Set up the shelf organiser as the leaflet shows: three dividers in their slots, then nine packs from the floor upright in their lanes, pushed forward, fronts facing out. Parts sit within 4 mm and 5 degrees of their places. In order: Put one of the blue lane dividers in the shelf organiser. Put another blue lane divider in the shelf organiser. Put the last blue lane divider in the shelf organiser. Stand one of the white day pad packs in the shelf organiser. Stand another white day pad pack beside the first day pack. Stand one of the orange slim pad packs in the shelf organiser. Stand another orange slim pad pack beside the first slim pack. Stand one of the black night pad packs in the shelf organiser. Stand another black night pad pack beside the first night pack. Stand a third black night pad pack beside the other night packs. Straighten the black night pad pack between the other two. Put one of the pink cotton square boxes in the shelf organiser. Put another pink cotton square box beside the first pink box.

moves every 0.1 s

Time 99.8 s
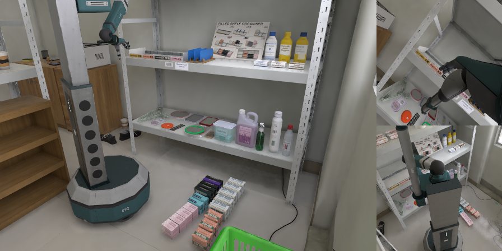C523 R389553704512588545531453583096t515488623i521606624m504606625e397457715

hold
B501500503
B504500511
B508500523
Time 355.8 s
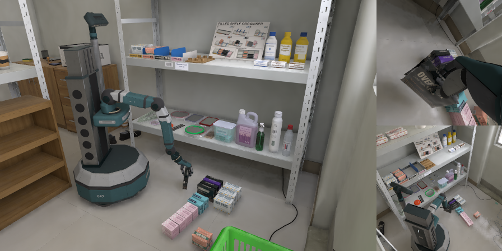C523 R496771653499600492600500494016t515532624i521563625m504564625e448632658

R500484500e500484500
R500484500e500484500
R500483500e500483500
R500483500e500483500
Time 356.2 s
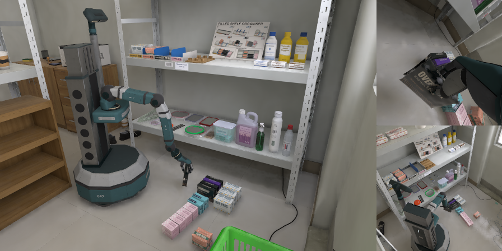C523 R496764653499600492600500494016t515532624i521563625m504564625e448625658

R500483500e500483500
R500483500e500483500
R500483500e500483500
R500485500e499484500
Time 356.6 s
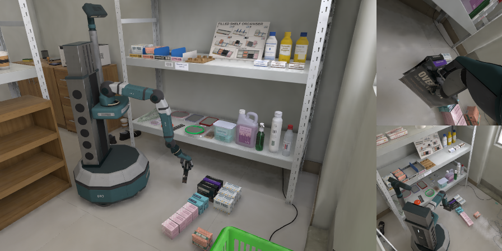C523 R496757653499600492600500494016t515532624i521563625m504564625e448618658

R500485500e499486500
R500489500e499489500
R500495500
hold
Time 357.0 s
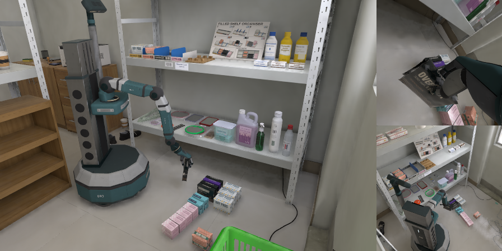C523 R496753653499600492600500494016t515532624i521563625m504564625e448614658

hold
hold
hold
hold
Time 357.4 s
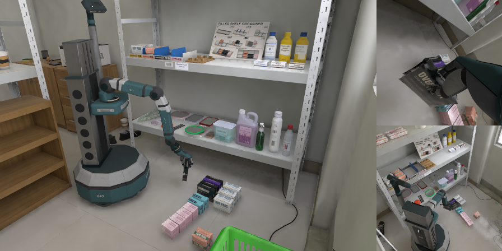C523 R496752653499600492600500494016t515532624i521563625m504564625e448614658

hold
R500490500
R499478500
R499461500500500499500
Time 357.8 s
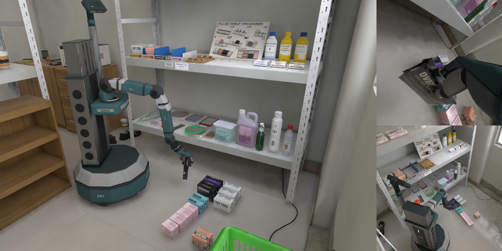C523 R496748653500600492600500494016t515532624i521563625m504564625e448609658

R498447501499500498500
R497436501499499498500
R495431501499499498500t501505499
R494429501499499496500
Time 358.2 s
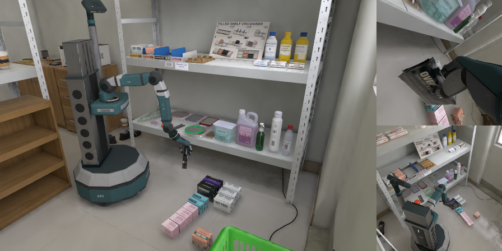C523 R495723653503600491600496495016t515532624i521563625m504564625e447584658

R494428502499499495500
R494428504499499495500
R495428505499498495500t501505499i500497499
R496429505498498495500t501504499m500499500
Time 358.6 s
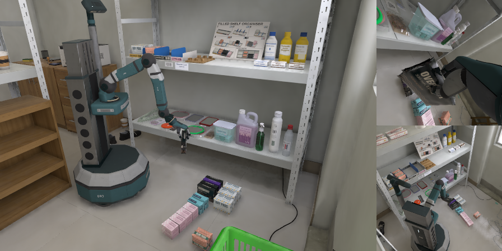C523 R492692654512599489599488497016t515532624i521563625m504564625e436557661

R496429506498498495500
R497429507498497496500t501504499
R498429508498497497500
R498429508499497499500t501504499
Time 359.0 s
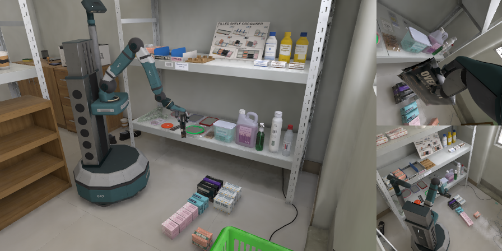C523 R491662657519597487598481501017t515531624i521563625m504564625e417535665

R498429509499497500500
R499428509499497500500
R500428509499497500500
R500428509499497500500
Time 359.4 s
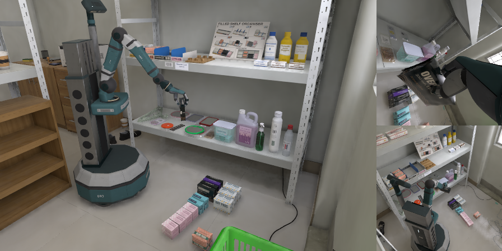C523 R490631661520597486598480506017t515531624i521563625m504564625e392521669

R500428510499496501500
R500428511498496501500
R500429511498496500500
R500429511499496500500
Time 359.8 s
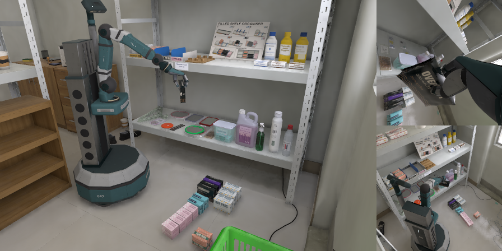C523 R490601665521597484597481512017t515531624i521563625m504564625e372517671

R500430513499496501500
R499430515499495501500
R497431517499495500500
R496432521499494500500
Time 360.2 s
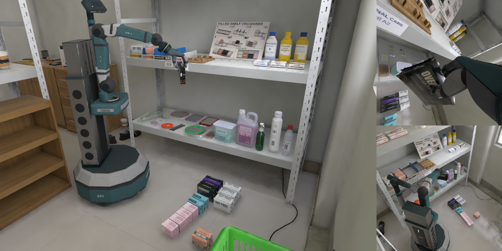C523 R489571671522596484596482519017t515531624i521563625m504564625e363517672

R495433524499493500500
R493436529499492499500
R491440533499491499500
R489444540499490499500
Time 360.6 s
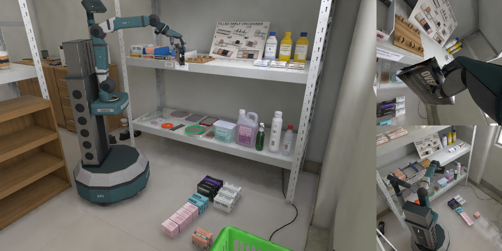C523 R486543682524596485593481530017t515531624i521563625m504564625e361517671

R487449546499488498500
R484458552500486498500
R482466558500485498500
R480476564500484498500
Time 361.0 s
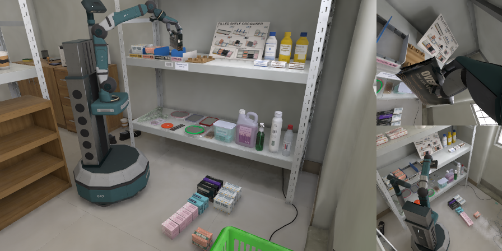C523 R480524703530595488585479548017t515531624i521563625m504564625e363517671

R477485568500483498500
R476492570501482498500
R476496571501482499500
R475500572501483499500
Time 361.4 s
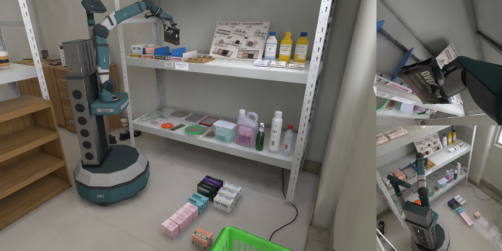C523 R470519730534594496570478568017t515531624i521563625m504564625e366517672

R475503571501483499500
R475504567501484500500
R477503562501486500500
R483503547501490500500
